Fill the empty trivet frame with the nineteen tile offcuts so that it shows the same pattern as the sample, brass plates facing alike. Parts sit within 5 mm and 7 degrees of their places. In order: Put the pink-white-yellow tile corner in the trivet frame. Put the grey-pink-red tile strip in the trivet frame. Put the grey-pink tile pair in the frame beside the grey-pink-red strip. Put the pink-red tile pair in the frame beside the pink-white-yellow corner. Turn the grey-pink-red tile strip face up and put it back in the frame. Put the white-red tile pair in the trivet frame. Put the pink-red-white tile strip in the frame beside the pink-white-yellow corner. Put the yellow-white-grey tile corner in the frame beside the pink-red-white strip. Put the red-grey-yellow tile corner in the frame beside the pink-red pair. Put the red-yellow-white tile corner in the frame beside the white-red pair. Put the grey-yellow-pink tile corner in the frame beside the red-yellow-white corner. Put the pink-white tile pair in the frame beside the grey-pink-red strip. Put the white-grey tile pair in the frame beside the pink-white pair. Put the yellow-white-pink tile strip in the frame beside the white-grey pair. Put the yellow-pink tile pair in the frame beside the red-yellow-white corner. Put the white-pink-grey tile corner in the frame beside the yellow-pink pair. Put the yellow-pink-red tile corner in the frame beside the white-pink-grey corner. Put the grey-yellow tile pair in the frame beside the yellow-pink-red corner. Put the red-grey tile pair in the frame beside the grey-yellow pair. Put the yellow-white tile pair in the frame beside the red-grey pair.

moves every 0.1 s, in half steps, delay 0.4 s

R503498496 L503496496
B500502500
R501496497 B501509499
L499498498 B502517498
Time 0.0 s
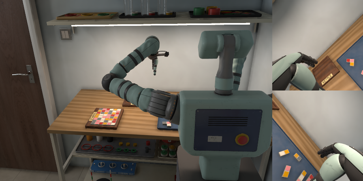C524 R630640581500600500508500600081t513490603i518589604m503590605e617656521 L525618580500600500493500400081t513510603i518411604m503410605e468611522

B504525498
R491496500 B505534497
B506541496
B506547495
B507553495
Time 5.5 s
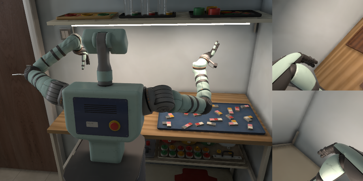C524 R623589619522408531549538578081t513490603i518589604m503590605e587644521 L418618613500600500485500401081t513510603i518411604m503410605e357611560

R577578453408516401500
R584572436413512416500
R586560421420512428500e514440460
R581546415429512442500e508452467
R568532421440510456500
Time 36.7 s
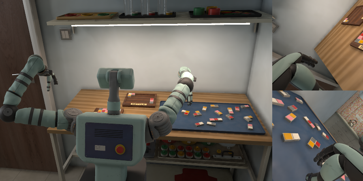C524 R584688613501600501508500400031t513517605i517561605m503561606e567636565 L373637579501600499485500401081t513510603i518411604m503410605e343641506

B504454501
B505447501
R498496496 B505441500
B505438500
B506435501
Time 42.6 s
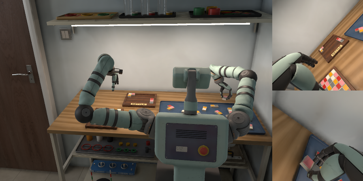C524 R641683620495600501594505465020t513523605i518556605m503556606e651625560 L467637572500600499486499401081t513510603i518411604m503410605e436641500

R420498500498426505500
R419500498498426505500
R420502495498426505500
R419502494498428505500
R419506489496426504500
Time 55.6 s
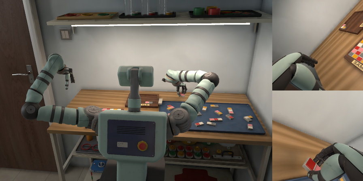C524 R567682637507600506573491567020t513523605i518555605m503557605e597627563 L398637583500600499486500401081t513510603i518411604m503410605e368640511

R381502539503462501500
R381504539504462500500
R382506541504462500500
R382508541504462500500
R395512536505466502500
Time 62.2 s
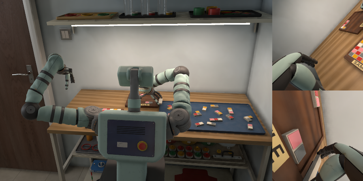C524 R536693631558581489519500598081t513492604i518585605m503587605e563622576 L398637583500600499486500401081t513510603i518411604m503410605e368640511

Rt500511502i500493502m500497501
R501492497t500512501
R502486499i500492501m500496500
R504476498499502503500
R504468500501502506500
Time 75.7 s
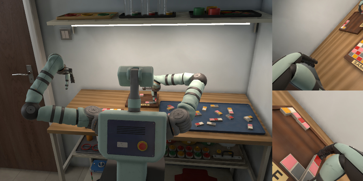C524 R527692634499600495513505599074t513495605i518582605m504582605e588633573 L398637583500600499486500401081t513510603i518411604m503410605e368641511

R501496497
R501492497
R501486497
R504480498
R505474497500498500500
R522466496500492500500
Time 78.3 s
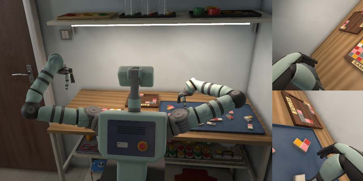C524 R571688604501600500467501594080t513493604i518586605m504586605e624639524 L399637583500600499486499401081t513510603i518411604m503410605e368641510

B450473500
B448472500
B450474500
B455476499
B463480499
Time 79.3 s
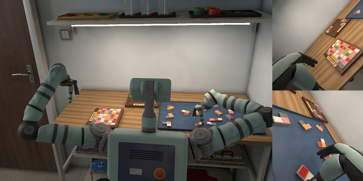C524 R588688557500600500467500594080t513493604i518586605m504586605e641639478 L416636536500600500486500401081t513510603i518411604m503410605e385640465

hold
hold
hold
hold
hold
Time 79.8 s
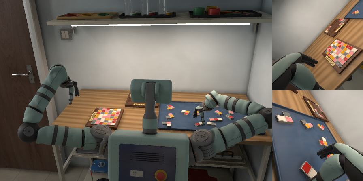C524 R588688557501600499467501594080t513493604i518586605m504586605e641639476 L416637536501600499486499401081t513510603i518411604m503410605e385641463

hold
hold
R501500497t500505500i500496500m500495500
R500506500t500511500i500490500m500490500
R501506502t500512500i500489500m500488500
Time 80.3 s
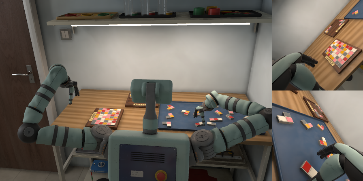C524 R588688557501600500467501594080t513493604i518586605m504586605e641639476 L416637535500600499486499401081t513510603i518411604m503410605e385641463

R502502504t500510500i500490500m500488500
R501500502t500511500i500489500m500488500
R503502501t500513500i500489500m500488500
R503502501i500490500m500495500
R501500502t500503500i500495500m500495500
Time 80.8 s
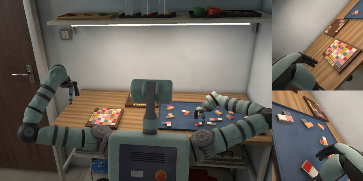C524 R589690557501600500467501594057t513505605i518574606m504574605e641640477 L416637535500600499486500401081t513510603i518411604m503410605e385641463

R501500502501498502500m500499500
R501502502t500503499i500496499m500497499
R500502500t500501500i500499500m500498500
R501502497t500503500i500497500
R501502497t499500500i500501500
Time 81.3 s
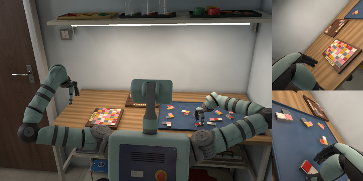C524 R589691558500600500467500594035t513515605i518562606m504563605e641640477 L416637535500600499486500401081t513510603i518411604m503410605e385641463

R499502498
R499510498
R499520498
R501514497
R501502497
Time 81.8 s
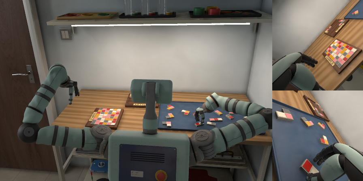C524 R589692559500600500466500594031t513517605i518560605m504561605e641640478 L416637535500600499486500401081t513510603i518411604m503410605e385641463

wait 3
Rt500503500i500498500m500497500
Rt500505500i500495500m500495500
Rm500495500
Rt500505500i500495500m500495500
Rt500504500i500495500m500495500
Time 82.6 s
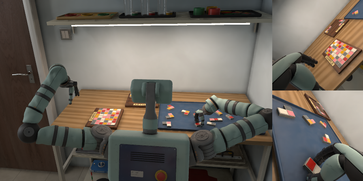C524 R589695558500600500466500594031t512517604i518561605m504561605e641641478 L416637535500600499486500401081t513510603i518411604m503410605e385641463

Rt500502499i500499499m500499499
Rt501506498i500497499m500499499
Rt501510497i500496498m500498498
hold
R499488498i500495499m500496499
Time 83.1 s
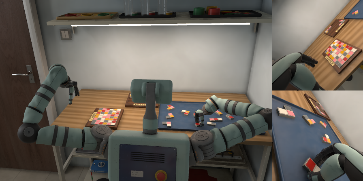C524 R589695559500600500466500594021t512521605i518555606m504555606e641641478 L416637535500600499486500401081t513510603i518411604m503410605e385641463

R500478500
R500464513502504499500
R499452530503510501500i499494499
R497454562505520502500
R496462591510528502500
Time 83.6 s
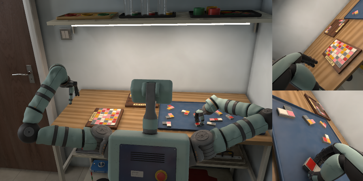C524 R589694559500600500466500594020t513523604i518556605m504556605e641641478 L416637535500600499486500401081t513510603i518411604m503410605e385641463

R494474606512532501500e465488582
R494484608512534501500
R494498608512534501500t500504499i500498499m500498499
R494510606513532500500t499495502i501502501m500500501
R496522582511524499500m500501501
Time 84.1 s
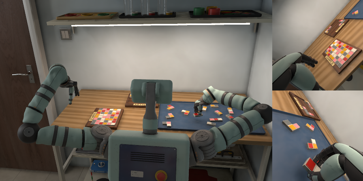C524 R589683575499600505483495598014t513527603i517552605m504553605e636638492 L416637535500600500486500401081t513510603i518411604m503410605e385640463

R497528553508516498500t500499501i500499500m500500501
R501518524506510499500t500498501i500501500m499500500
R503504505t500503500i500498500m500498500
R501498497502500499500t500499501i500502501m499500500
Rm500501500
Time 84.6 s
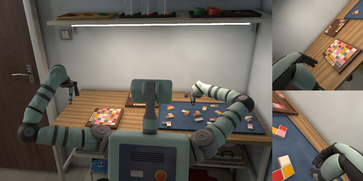C524 R587686602501599513510487599013t513527604i518552605m504552605e625640512 L416637536500600499486499401081t513510603i518411604m503410605e385641463

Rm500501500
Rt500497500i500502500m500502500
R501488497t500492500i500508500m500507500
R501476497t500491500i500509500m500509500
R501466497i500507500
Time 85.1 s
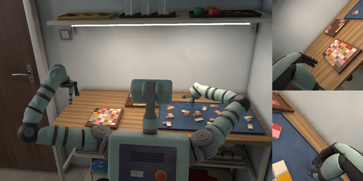C524 R587688605502599515513485598012t513527604i518552605m503552605e624641512 L416637535500600500486500401081t513510603i518411604m503410605e385641463

R501460497
R501470497
hold
hold
hold
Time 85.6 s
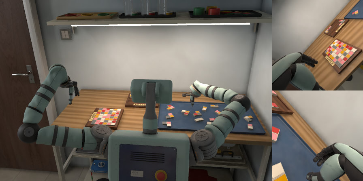C524 R587683605502599515513485598030t513518605i518561605m503561605e624638512 L416637535500600499486500401081t513510603i518411604m503410605e385641463

R502498481496518493500t500495500i500504500m500504500
R502496463491538487500t500490500i500510500m500510500
R503494447486556480500t500488500i500512500m500512500
R506500435481570476500
R506502430477576476500m500504500
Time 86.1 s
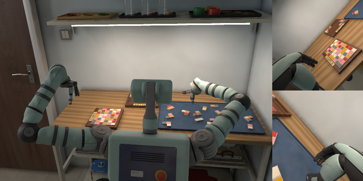C524 R588681603505599513518486597032t512517605i518562605m503562605e623637512 L416637535500600499486499401081t513510603i518411604m503410605e385641463

R508506431471576478500
R510510430468578485500
R511516432470576488500
R511526445474560493500
R507530461480542496500
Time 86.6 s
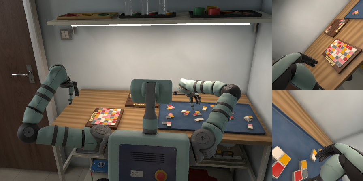C524 R589682586524596484571494570056t512505605i518573605m503573605e609625518 L416637535500600499486500401081t513510603i518411604m503410605e385640463

R505518478490522498500
R503504492497508499500
hold
hold
R503516496
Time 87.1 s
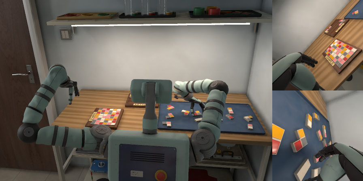C524 R591688572514589456595500530056t512505605i518574605m503573605e600625523 L416637535500600499486499401081t513510603i518411604m503410605e385641463

R504534498498500501500
R502530499
R501520497
R501508497
R501500497
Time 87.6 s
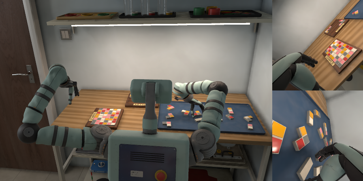C524 R591692572513588455596500529056t512505605i518574605m503573605e600627525 L416637535500600500486500401081t513510603i518411604m503410605e385641463

hold
hold
Rt500503500i500497500m500497500
Rt500505500i500495500m500495500
Rt500505500m500495500
Rt500505500i500495500m500495500
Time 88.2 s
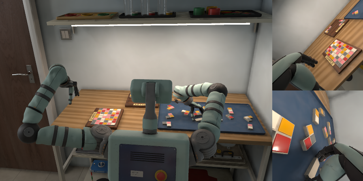C524 R591695572513588454596500529055t512505605i518573605m503573605e600629526 L416637535500600499486500401081t513510603i518411604m503410605e385641463

Rt500504500i500495500m500495500
Rt500501500i500499500m500499500
Rt500506500i500497500
Rt501510499i500495499m500499499
hold
R501490497t501510499i500493499m500496499
R503482496502500499500
R502476495517506498500
R501474493532514497500i499492500
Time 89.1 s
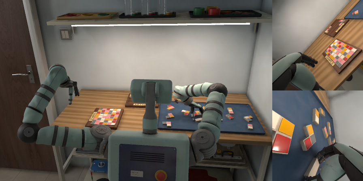C524 R591695572513588455596500529045t513511605i518568605m503568605e600629526 L416637535500600499486500401081t513510603i518411604m503410605e385641463

R504478491547520497500
R505484488558524496500
R503488487564528497500e543512479
R501494488565530497500e530506483
R501500488567530496500e513498489
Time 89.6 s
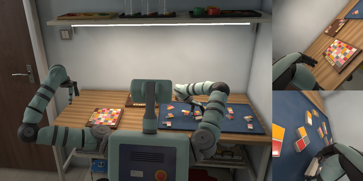C524 R591691572512594470598494521044t513511605i518568605m503566605e605626521 L416637535501600499486500401081t513510603i518411604m503410605e385641463

R499500489567528496500e502494495
R501504488565530497500e492494502
R499508489565530497500e479492511
R500512491561526497500e469494518
R498512492552522497500e464496522
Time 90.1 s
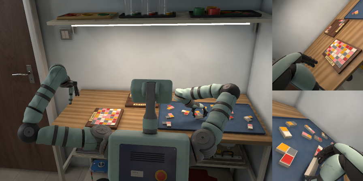C524 R591689571517595528598486488043t513511605i518568606m503566605e612626516 L416637535500600499486500401081t513510603i518411604m503410605e385640463

R499510494537518497500e468498521
R502510495524512499500
R503510496
R501506497
R499502494500500500500
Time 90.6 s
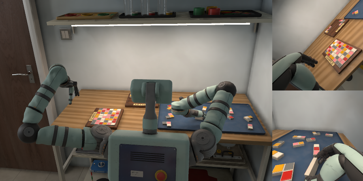C524 R591692571532566568592497460043t513511605i518568606m503566605e605623520 L416637535500600499486500401081t513510603i518411604m503410605e385640463

R497500490
R497500490t499510499m501499500
R497500490
R499500489
R499500489
